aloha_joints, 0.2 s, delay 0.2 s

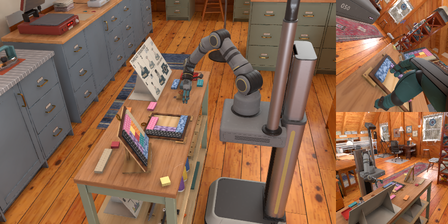R joints 41 45 2 94 38 81 -150, 390 -125 863, 3 27 -96, -1 96 27, 64, tips 12 1 105, 18 78 105, 3 78 105. Torso joints 549. Base. Camera 103 1377 1796, 22 -81 -55, -97 -23 -5
[0.716, 0.793, 0.035, 1.638, 0.663, 1.421, -2.618, 0.80, 0.012, 0.001, 0.105, 0.018, 0.078, 0.105, 0.003, 0.078, 0.105, 0.549, 0.000, 0.000, 0.000]

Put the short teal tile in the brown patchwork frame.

[0.888, 0.822, -0.068, 1.560, 0.685, 1.466, -2.629, 0.80, 0.013, 0.000, 0.105, 0.018, 0.077, 0.105, 0.003, 0.078, 0.105, 0.549, 0.000, 0.000, 0.000]
